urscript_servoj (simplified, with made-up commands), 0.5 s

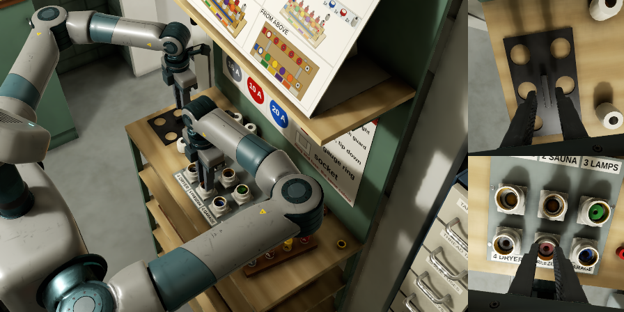R joints 96 11 -93 107 -86 86 -81, 497 53 54, 0 0 -100, -5 -100 0, 24. L joints 93 53 -92 104 -88 90 -133, 598 324 54, 1 0 -100, -6 -100 0, 30. Torso joints 640. Base. Camera 54 -696 1202, 37 52 -77, 81 -59 -1
right: servoj([1.6699, 0.1838, -1.6295, 1.8671, -1.4926, 1.5045, -1.4140])
right: rq_move(207)
left: servoj([1.6297, 0.9274, -1.5974, 1.8115, -1.5392, 1.5748, -2.3186])
left: rq_move(196)
set_torso([0.640])
set_base([0.000, 0.000, 0.0000])

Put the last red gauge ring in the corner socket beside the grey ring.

right: servoj([1.6947, 0.2261, -1.6079, 1.8989, -1.4617, 1.5248, -1.4239])
right: rq_move(202)
left: servoj([1.6301, 0.9271, -1.5975, 1.8123, -1.5394, 1.5753, -2.3175])
set_base([0.000, 0.000, 0.0005])
